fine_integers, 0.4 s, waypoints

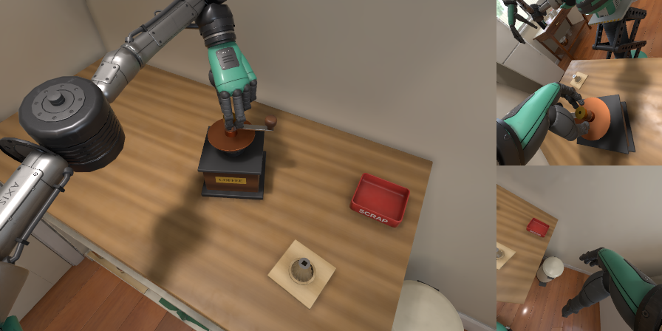R 441 -170 1131, 0 0 -100, 100 0 0, 96, tips 15 -12 123, 21 106 124, 4 106 125, -13 107 122, -28 104 102. L 567 370 1018, 0 0 -100, 40 92 0, 35, tips 15 -22 124, 24 -72 125, 6 -72 125, -10 -40 66, -22 -39 59. Base. Camera 270 3 1429, 43 46 -78, 70 -71 -3
44096,-17002,113070,22208,22215,23,9600,1495,-1202,12307,2111,10564,12424,395,10633,12532,-1254,10668,12163,-2814,10436,10223,56703,36968,101772,6433,30732,2,3515,1509,-2177,12392,2419,-7185,12516,633,-7199,12495,-972,-3988,6589,-2161,-3935,5918,0,0,0

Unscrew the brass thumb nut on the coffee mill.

44096,-17027,113065,22211,22215,27,9600,1492,-1200,12307,2112,10562,12425,393,10631,12533,-1256,10666,12164,-2815,10434,10224,56645,36843,101846,6367,30754,35,2798,1509,-2727,12392,2419,-6585,12516,633,-6599,12495,-975,-3979,6587,-2122,-3954,5841,11,12,2
